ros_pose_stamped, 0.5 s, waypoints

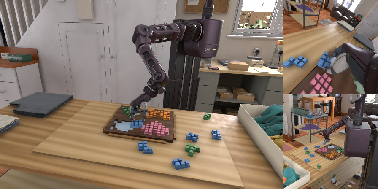R 343 -584 86, 25 -9 -96, -36 -93 -1, 17, tips 13 18 104, 13 57 105, 6 38 53, -8 35 47, -18 35 43. Base. Camera 913 -838 444, -84 40 -36, 41 91 3
pose: {position: {x: 0.3428, y: -0.5841, z: 0.0858}, orientation: {x: 0.974, y: -0.185, z: 0.131, w: 0.020}}
gripper: {position: 0.0166}
thumb: {thumb_x: 0.0129, thumb_y: 0.0183, thumb_z: 0.1041}
index: {index_x: 0.0129, index_y: 0.0569, index_z: 0.1051}
middle: {middle_x: 0.0058, middle_y: 0.0381, middle_z: 0.0527}
ring: {ring_x: -0.0082, ring_y: 0.0353, ring_z: 0.0473}
little: {little_x: -0.0183, little_y: 0.0345, little_z: 0.0427}
base: {forward: 0.0000, left: 0.0000, turn_left: 0.000}

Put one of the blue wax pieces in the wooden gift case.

pose: {position: {x: 0.2877, y: -0.6208, z: 0.0656}, orientation: {x: 0.946, y: -0.297, z: 0.125, w: 0.039}}
gripper: {position: 0.0015}
thumb: {thumb_x: 0.0137, thumb_y: 0.0307, thumb_z: 0.1015}
index: {index_x: 0.0144, index_y: 0.0454, index_z: 0.1021}
middle: {middle_x: 0.0058, middle_y: 0.0376, middle_z: 0.0530}
ring: {ring_x: -0.0082, ring_y: 0.0354, ring_z: 0.0472}
little: {little_x: -0.0179, little_y: 0.0341, little_z: 0.0430}
base: {forward: -0.0001, left: -0.0002, turn_left: 0.000}
